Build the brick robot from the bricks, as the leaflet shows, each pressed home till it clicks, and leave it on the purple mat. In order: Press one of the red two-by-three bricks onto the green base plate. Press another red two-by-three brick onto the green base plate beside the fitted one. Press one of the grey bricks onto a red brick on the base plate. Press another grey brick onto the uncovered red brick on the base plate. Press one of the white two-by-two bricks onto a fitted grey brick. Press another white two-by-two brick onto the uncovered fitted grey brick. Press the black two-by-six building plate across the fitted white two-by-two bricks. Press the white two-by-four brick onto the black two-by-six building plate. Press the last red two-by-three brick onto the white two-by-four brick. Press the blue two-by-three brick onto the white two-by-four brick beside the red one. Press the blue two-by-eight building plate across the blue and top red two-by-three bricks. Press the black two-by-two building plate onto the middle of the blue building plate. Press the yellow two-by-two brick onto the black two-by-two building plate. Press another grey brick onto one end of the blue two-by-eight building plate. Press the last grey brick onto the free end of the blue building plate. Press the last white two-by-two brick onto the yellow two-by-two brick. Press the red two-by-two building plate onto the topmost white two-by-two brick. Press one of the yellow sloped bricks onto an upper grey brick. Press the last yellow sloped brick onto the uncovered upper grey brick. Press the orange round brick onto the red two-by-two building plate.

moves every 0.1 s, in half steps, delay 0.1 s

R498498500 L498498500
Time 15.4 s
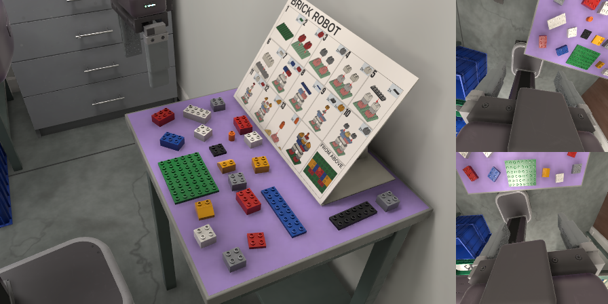C542 R469586394499600500552500414094e435469388 L457599470500600501551500414094e413487467

B501496500
B502487502
B504475504
B505462505
R504502491 B507452506
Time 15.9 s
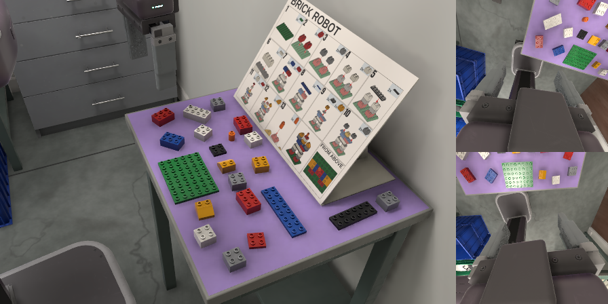C542 R474585391499600499552500415094e439469384 L460598466500600500552500415094e416487463

B508445507
B509441508
B510439509
L495498503 B510441508
B508446507
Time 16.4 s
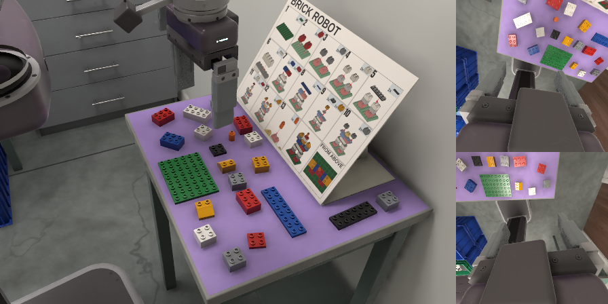C542 R495586369499600500555500416094e458469363 L480598444500600501554500416094e434487441

B507453506
L493498502 B505463505
B503475504
B502489502
hold
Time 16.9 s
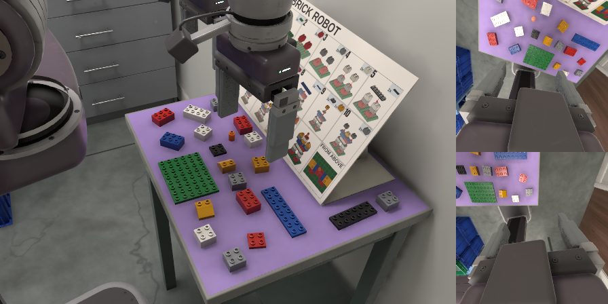C542 R509586355499600500556501417094e473469348 L492599430500600501556501417094e448487425

hold
hold
hold
hold
hold
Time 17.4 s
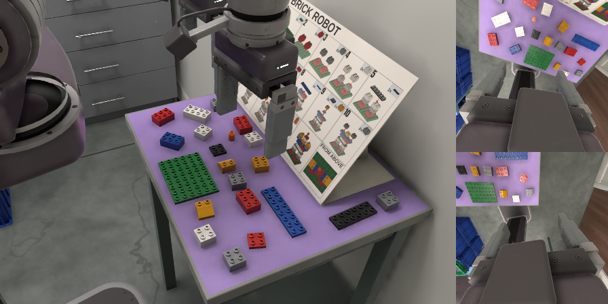C542 R509586356499600500556500417094e474469347 L492598431500600501556500417094e448487425

hold
hold
R496500501 L496500501
R498510499e500512500 L498510499e500512500
R498524499e500528500 L498524499e500528500
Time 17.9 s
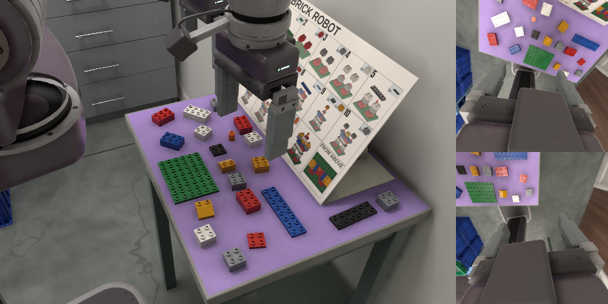C542 R509586356499600500556500417094e475469347 L492599431500600500556500417094e449487425

R498538499e500540500 L498538499e500540500
R498548501e508546502 L498550499e504548501
R498552501e510548503 L498552501e506550502
R496544499e502544501 L498544501e502544501
R496540499e498542499 L496540499e500542500
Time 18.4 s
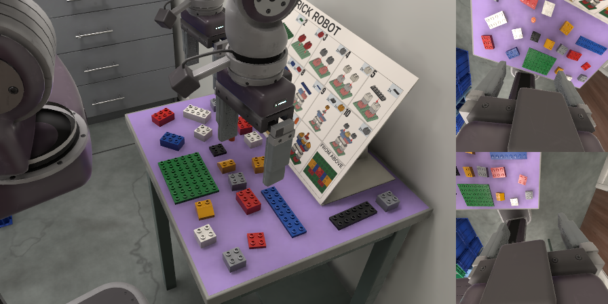C542 R509599356499600500556500417094e476479348 L492611431500600500556500417094e449498425

R496540499e500542500 L496540499e500542500
R498540501e502542501 L496540501e500542500
R498540501e500542500 L498540501e500542500
R498538501e498542499 L498538499e500542500
R498532499e492538498 L498532499e496538499
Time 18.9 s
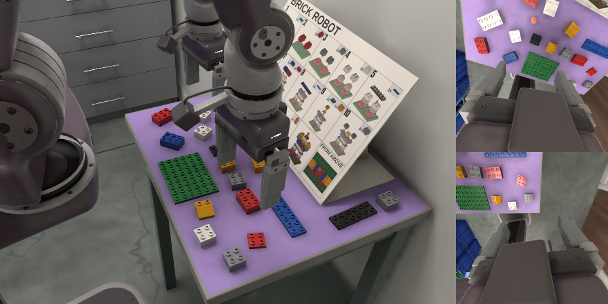C542 R509610356499600500556500417094e476491348 L492622431500600501556500417094e449509425

R498518499e488528497 L498518499e494526500
hold
hold
L498500501
hold
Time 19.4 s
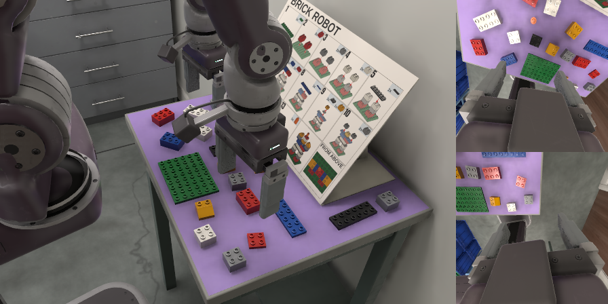C542 R509613356499600500556500417094e474496347 L492626431500600501556500417094e448514425

hold
R496512514500484500460 L484510514500498500460
R499530529500466500460 L467524530500496500460
R504548547500448500460 L454538550500492500461
R505560559501434498488 L441550565500490500500
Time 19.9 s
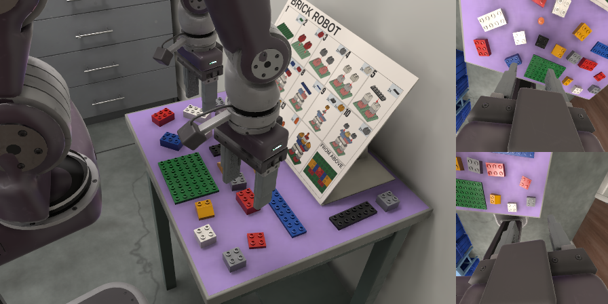C542 R509618360499600499569500428048e477498350 L488630435500600500558500418046e449515427

R505566566501426498500 L436554570501488498500
R503568565502424499500 L431554571501488498500
R503568565502424499500 L431554571502488501500
R503568565502424499500 L434554567502490501500
R505568566502424499500 L446544556502492501500
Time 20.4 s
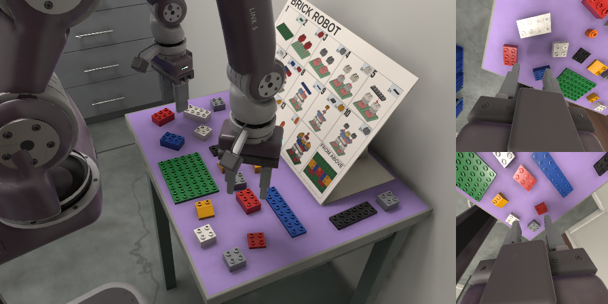C542 R511636377499600499599501488046e491511364 L471644454500600500566500425046e448521442

R506566564502426499500 L458534542502492501500
R504554553502438499500 L474520526
R502540540502454499500 L488508513
R502524523502470499500 L495500503
R501510511501486498500
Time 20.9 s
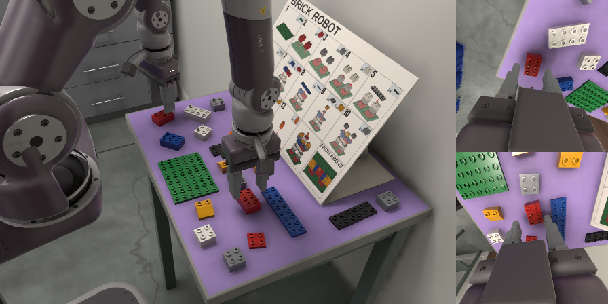C542 R512651391499600499591501542046e496526378 L463651462500600500569500428046e446527451

R499502504500494500500
L498500499
hold
hold
hold
hold
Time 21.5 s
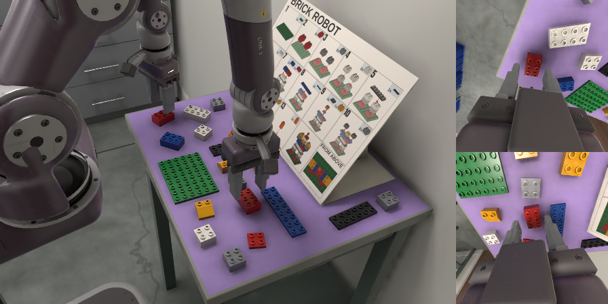C542 R512652392499600499589501546046e497528380 L463651462500600500569500428046e446527451

L499496498
R499498498
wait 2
R498498499
hold
R498502499 L499504498
R502512501502500499500 L497514495
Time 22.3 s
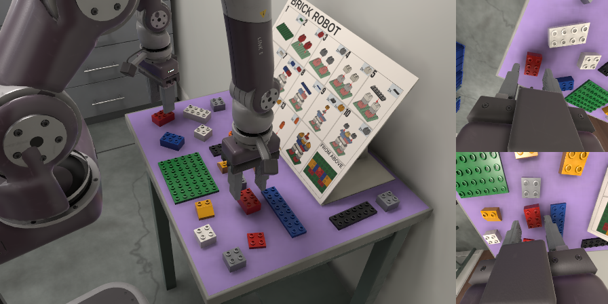C542 R512652392499600499589501546046e497528379 L463651462500600500569500428046e446527451

R502522501 L497526495
R501530498 L499532498
R501530498 L498530499
R498524499 L498522499
R498514499 L498512499
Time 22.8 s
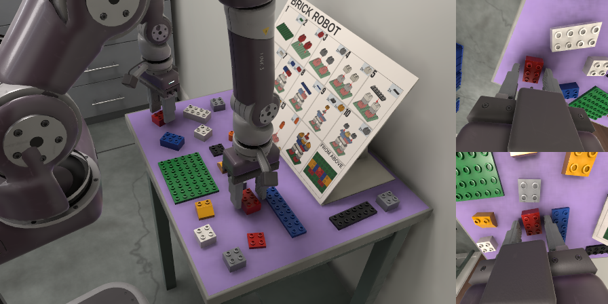C542 R513659392499600500589501546046e499533381 L463659462500600500569500428046e449533452

L498506499
hold
hold
R498500499500500500460 L501498498501500498460
R498500499500500500460 L501498498501500498460
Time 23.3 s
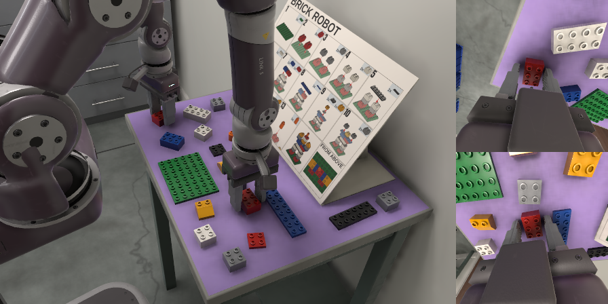C542 R513660392500600500589500546046e500535381 L463660462500600500569500428046e450535453

R498498499500500500460 L498498499500500500463
hold
hold
hold
R498476499500504500500
R491454502500512500500
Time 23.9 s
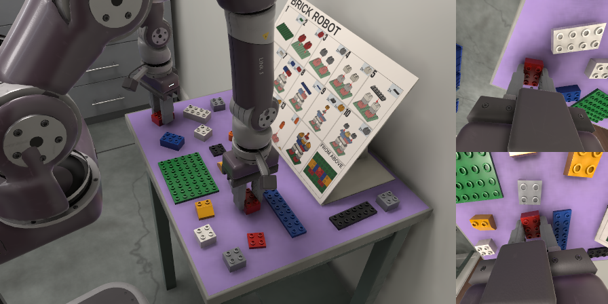C542 R513660392499600500589501545030e500535381 L463660462500600500569500428030e450535453

R471454509500542500500
R448468515500576500500
R437484520499592502500
R436496522499596502500
R436500522501596502500
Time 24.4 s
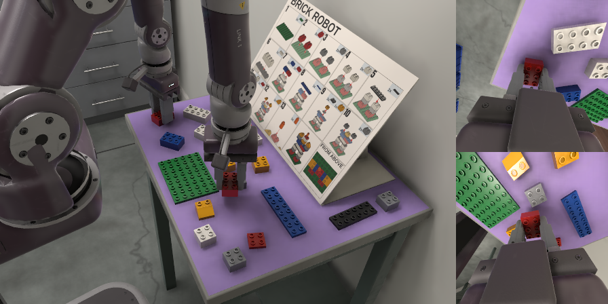C542 R502651395500600500599500490030e491526383 L463660462500600500569500428030e450535453

R437500520502596501500
R437500520502596501500
R439502521499592502500
R449508520499578502500
R463514515500558500500
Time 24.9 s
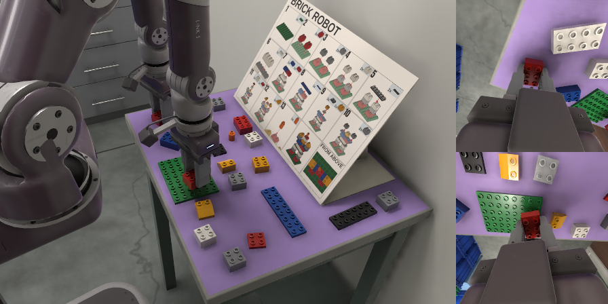C542 R486652401500600500557500418030e482525393 L463660462500600500569500428030e450535453

R479514509502532501500
R493510504502512501500e490512489
Re491510481
Re493504486
Re493504488
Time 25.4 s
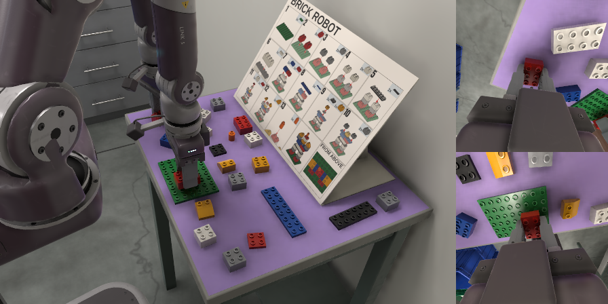C542 R482655402500600501538501408030e477529394 L463660462500600500569500428030e450535453

R499500498e493504488
hold
hold
R499506496498500499500
R500514494
R501512496
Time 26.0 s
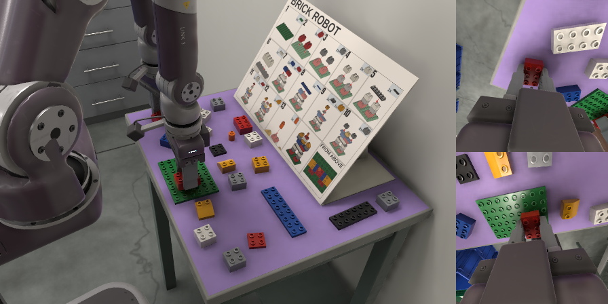C542 R482656402500600499539499408030e478529395 L463660462500600500569500428030e450535453

R502506499
R501502498
R501502498
hold
R502502501
R500508500
